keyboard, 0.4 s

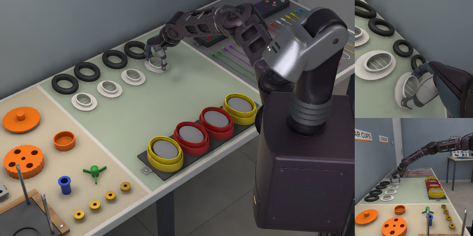R -74 1043 1414, 0 100 1, -65 0 76, 56, tips 13 6 105, 20 74 105, 6 74 105, -8 34 53, -18 33 48. Base. Camera 1061, -1 67 74, 100 1 0

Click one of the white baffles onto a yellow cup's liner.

> d23 r33 s22 x15 index -1 -2 0 middle 0 -3 -1 ring 0 0 -1 little 0 1 -3
